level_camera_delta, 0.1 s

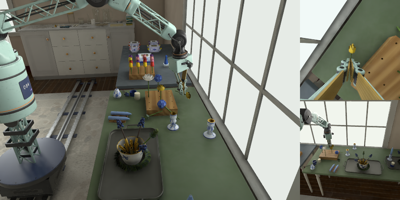R 187 627 1253, 11 99 8, -83 14 -55, 1. Base. Camera 689, -1 48 88, 100 3 0

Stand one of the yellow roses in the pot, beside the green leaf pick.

R493471458502493494499 B500500500
